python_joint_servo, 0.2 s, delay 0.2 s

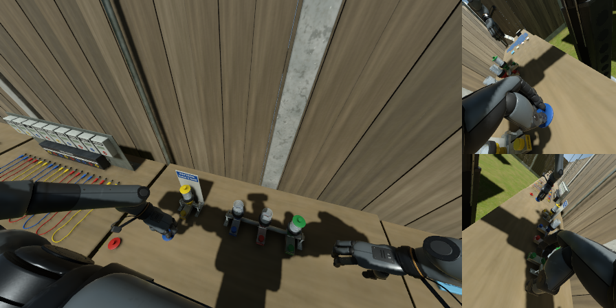R joints 60 108 -95 132 128 -32 -79, 340 -301 236, 1 0 -100, 17 99 0, 62, tips 16 7 124, 27 86 125, 6 86 124, -16 86 121. L joints 7 95 -54 115 126 -37 -100, 287 356 122, 0 1 -100, -2 100 1, 7, tips 17 -34 123, 24 -55 125, 6 -60 125, -13 -52 121. Torso joints 875. Base. Camera 130 24 815, 70 21 -68, 29 -96 0
right.servo_j([1.045, 1.891, -1.666, 2.302, 2.242, -0.556, -1.387])
right.gripper.move(0.062)
right.move_thumb(0.016, 0.007, 0.124)
right.move_index(0.027, 0.086, 0.125)
right.move_middle(0.006, 0.086, 0.124)
right.move_ring(-0.016, 0.086, 0.121)
left.servo_j([0.114, 1.653, -0.944, 2.007, 2.202, -0.643, -1.745])
left.gripper.move(0.007)
left.move_thumb(0.017, -0.034, 0.123)
left.move_index(0.024, -0.055, 0.125)
left.move_middle(0.006, -0.060, 0.125)
left.move_ring(-0.013, -0.052, 0.121)
torso.move(0.875)
base.move(0.000, 0.000, 0.000)

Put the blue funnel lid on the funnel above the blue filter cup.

right.servo_j([1.047, 1.890, -1.665, 2.302, 2.240, -0.560, -1.382])
right.move_middle(0.006, 0.087, 0.124)
left.servo_j([0.327, 1.571, -1.004, 2.141, 1.929, -0.646, -1.313])
left.gripper.move(0.000)
left.move_thumb(0.018, -0.042, 0.121)
left.move_index(0.024, -0.051, 0.123)
left.move_middle(0.006, -0.055, 0.123)
